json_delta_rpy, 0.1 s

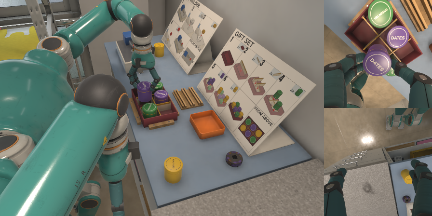R 292 -294 1071, 0 0 -100, 0 100 0, 126, tips 0 -75 146, 12 74 147, -12 74 147. L 380 192 980, 0 0 -100, 82 -57 0, 47, tips 0 32 145, 12 -32 146, -12 -32 146. Base. Camera 338 -568 1517, 11 75 -65, 99 -14 0

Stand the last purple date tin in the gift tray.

{"left": {"position": {"x": -0.7, "y": -0.4, "z": -1.6}, "grip": 0.25}}
